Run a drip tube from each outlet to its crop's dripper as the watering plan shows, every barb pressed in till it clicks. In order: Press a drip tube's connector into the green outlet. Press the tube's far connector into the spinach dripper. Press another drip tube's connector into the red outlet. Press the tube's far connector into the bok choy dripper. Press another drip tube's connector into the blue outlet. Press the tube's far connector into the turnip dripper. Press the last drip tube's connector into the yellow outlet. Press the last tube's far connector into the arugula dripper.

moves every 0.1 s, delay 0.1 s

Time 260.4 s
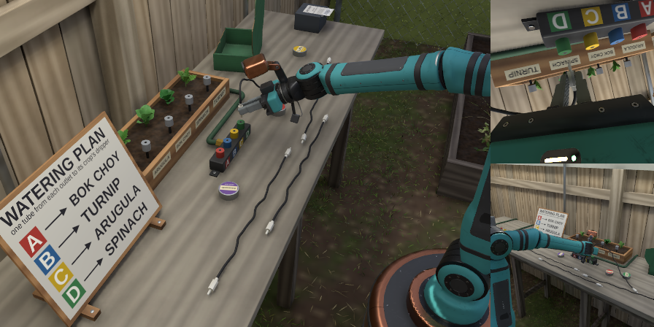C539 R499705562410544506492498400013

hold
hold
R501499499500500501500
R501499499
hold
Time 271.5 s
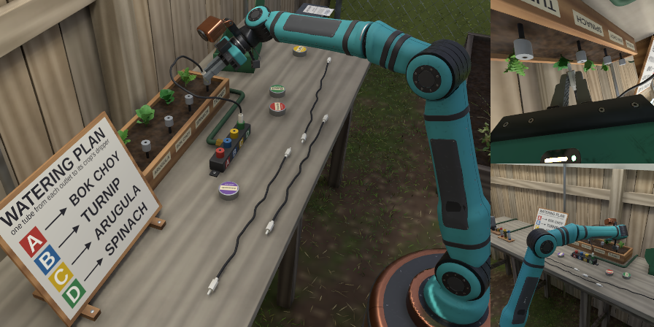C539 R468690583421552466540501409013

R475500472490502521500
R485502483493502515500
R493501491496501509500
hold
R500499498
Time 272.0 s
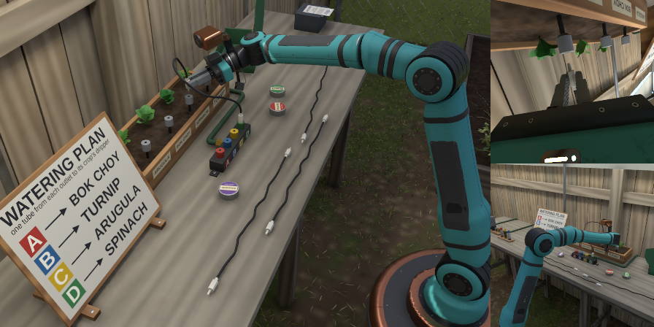C539 R460690575412529464538500407013

hold
hold
hold
R501505500
R502510500
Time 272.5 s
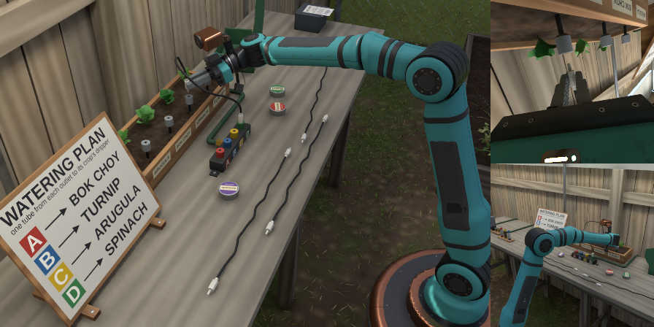C539 R460690575412529464538500408013

R502513500
R502512499
R501511499
R501510499
R501511499
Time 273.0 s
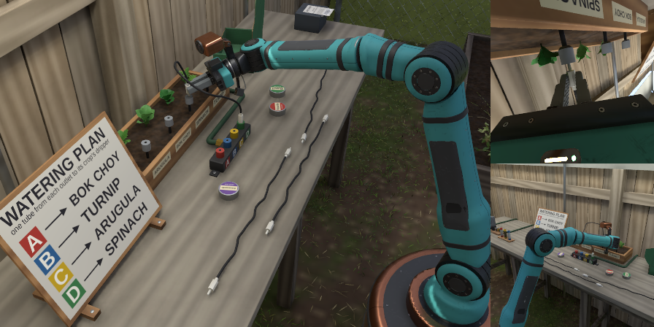C539 R460695575411528464538500407013

R501512499
R501512499
R501512499
R501512499
hold
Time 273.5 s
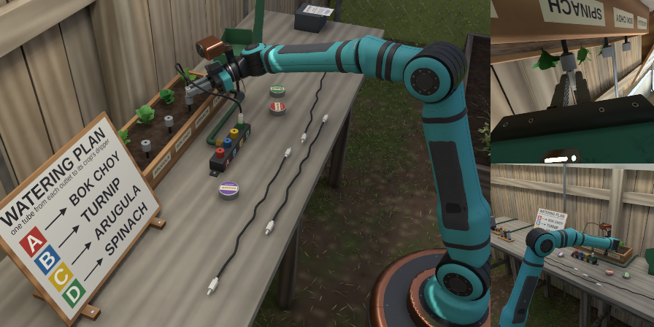C539 R460697575411527464538500407013

hold
R501504499
R501501499501500497515
hold
R501500499
hold
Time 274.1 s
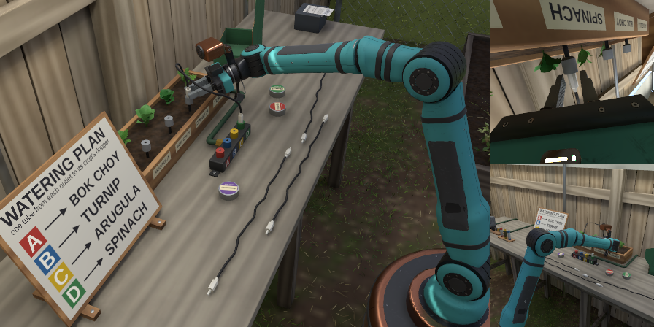C539 R460699575411528464538500407028

hold
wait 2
R501498499
hold
R501497499
hold
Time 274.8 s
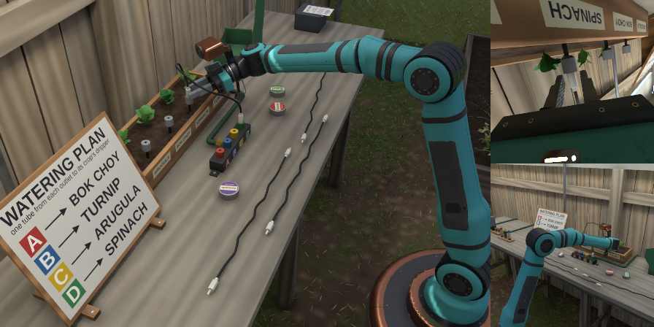C539 R460698575411529464538500407028

hold
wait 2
R508499502
R517498507500499499500
R530493516504496495500
R540487524508492491500
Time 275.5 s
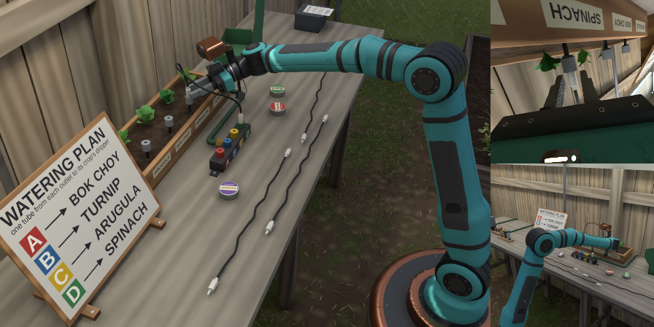C539 R464697577412531463539500408028

R549481531511489487500
R557477533513487485500
R564477529514487483500
R570478522514488483500
R573483510515488482500
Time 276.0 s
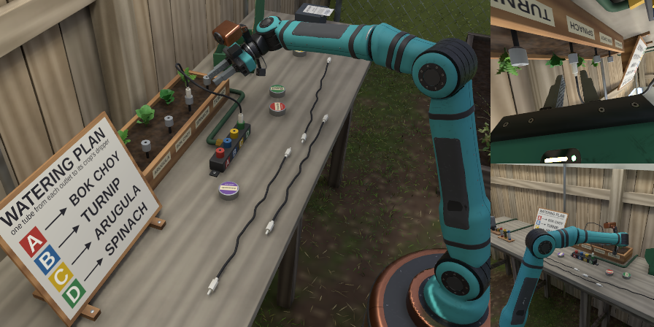C539 R486690588426553457553506416028

R574487498516489482500
R571495483517489481500
R568501471517489481500
R562509460517489481500
R557514452517490481500
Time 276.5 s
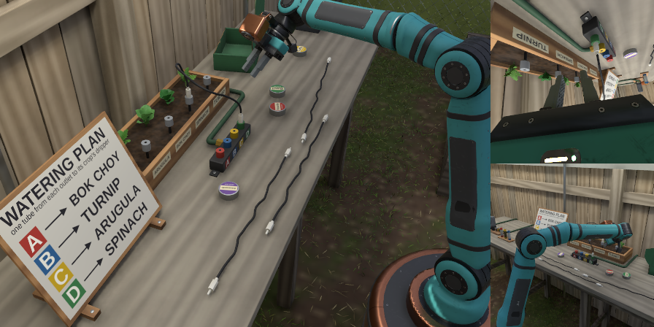C539 R513688582448577462567509426028

R550519446518490481500
R544522442519491481500
R536525441519491482500
R529527442519491483500
R523528445519491483500
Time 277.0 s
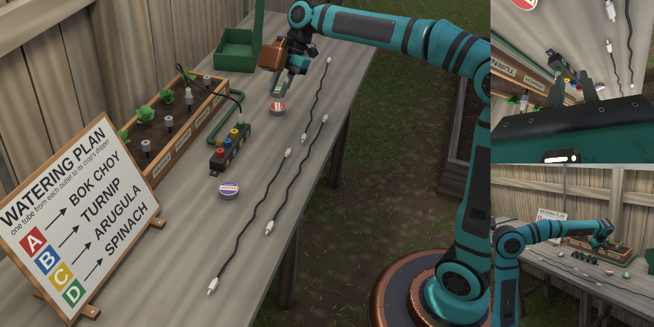C539 R529697561473594479577508437028

R518528448519491483500
R513527453520492484500
R508526459520492485500
R504524465520492485500
R501523471520492485500
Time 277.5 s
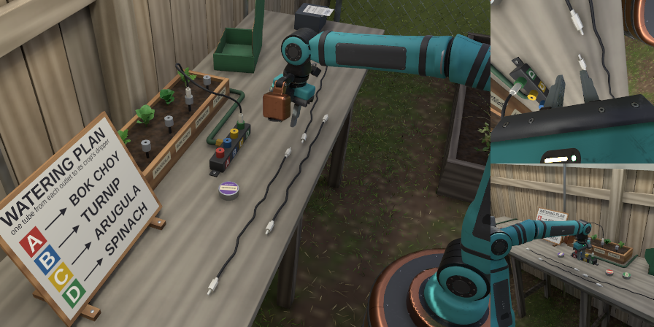C539 R534709543496600504585506448028

R499520478521492486500
R498518483521492486500
R498515489521492487500
R498513493520493488500
R499508497514494491500
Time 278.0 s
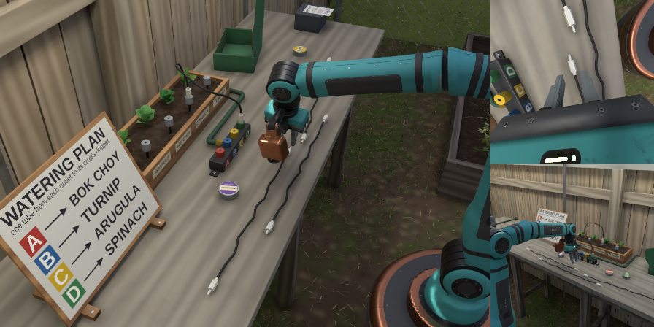C539 R533716536513594532591501459028

R500504499508497495500
hold
hold
hold
hold
hold
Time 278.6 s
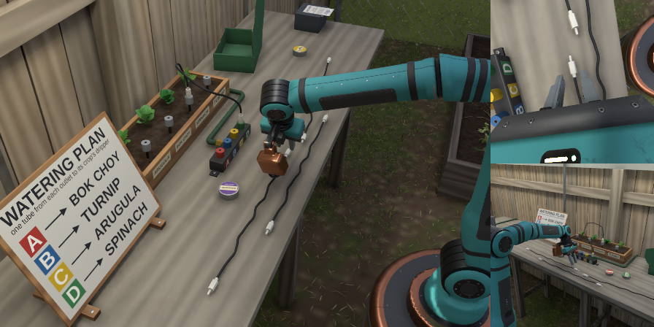C539 R533718536516591539592500461028

hold
R501500500
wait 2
R504510506500499500500
R507519511
R508526513
R506525511500499500500
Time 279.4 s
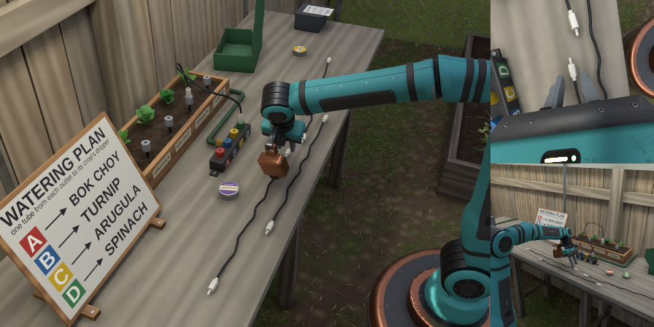C539 R535724539516591539592500462028

R504519507
R503513504
R502507502
hold
hold
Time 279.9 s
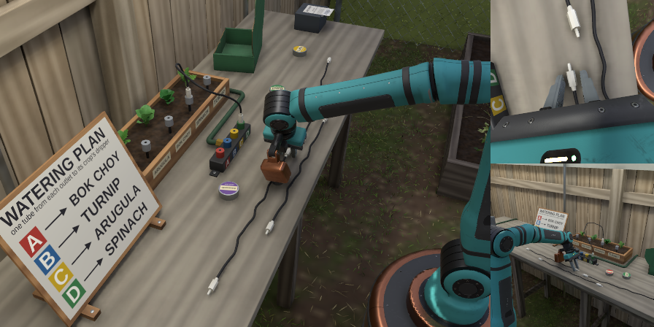C539 R535728540516591539593500463028

R501500500500500500472
hold
hold
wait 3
R501494500
R501488500500501501500
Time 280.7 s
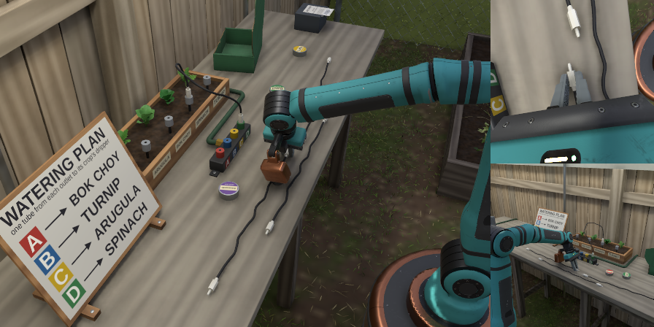C539 R535728540516591539593500463013

R498485500497505506500
R494484499495510511500
R490487498493515515500
R488488496492517517500
R485488494492518518500
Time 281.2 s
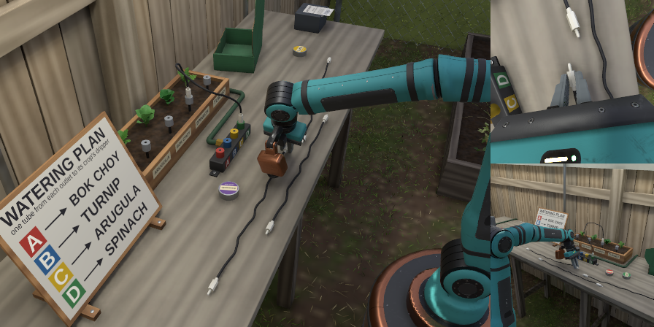C539 R533723540510594533588508452013

R483488493493518518500
R481488492493518518500
R480488491493517519500
R479488490494517519500
R479487489494517519500
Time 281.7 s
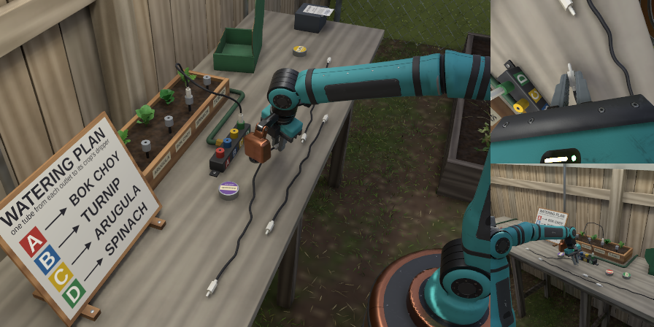C539 R526719537493597523570521431013

R478487489494518519500
R477486488494518520500
R477485488495518520500
R477485488495518520500
R477485488495518519500
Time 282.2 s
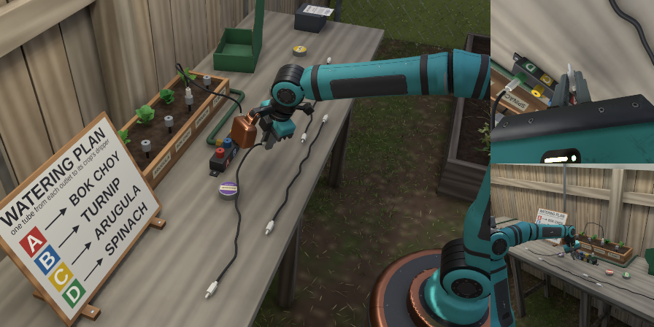C539 R517714533473594520543531415013

R477486489495518519500
R477486491496517519500
R477486492496517520500
R476486492496517520500
R476486493496518520500
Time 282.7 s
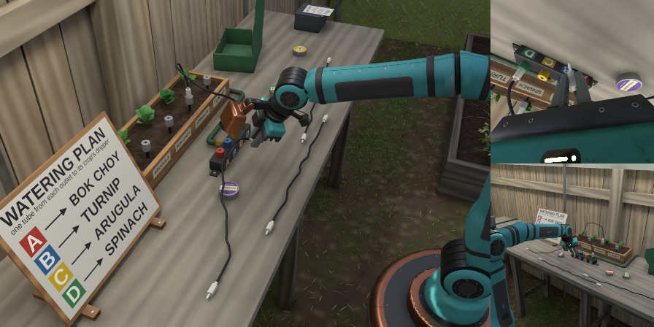C539 R506709529454585524510532406013

R476486495496518520500
R476487496496518520500
R476489497496518520500
R477491498497517520500
R477492499497517520500
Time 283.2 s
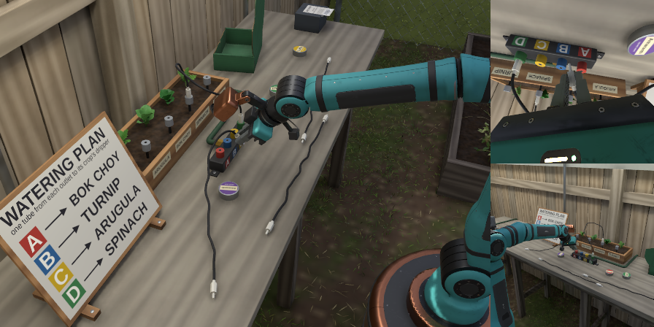C539 R497705528441574532481526405013

R479493500497517520500
R480495501497518520500
R482497501498518520500
R485499501499518520500
R488501501499518520500
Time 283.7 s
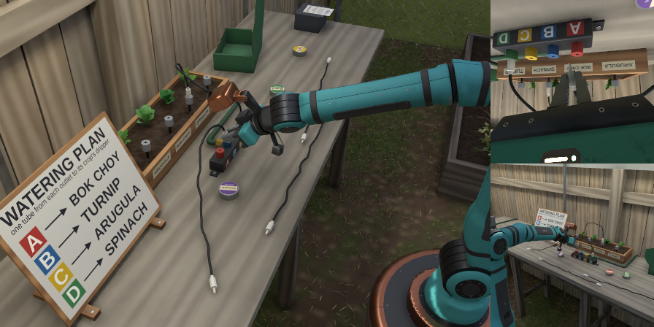C539 R488703528432556547451513414013

R492503501500517519500
R494504501500516518500
R497503500500511513500
R499501500
hold
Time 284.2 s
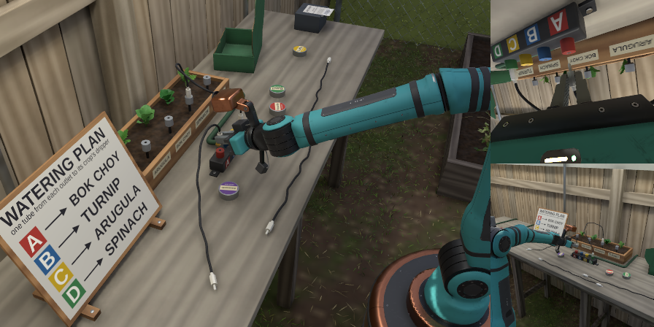C539 R485705528432542560434501425013

hold
R501499500500500501500
hold
hold
hold
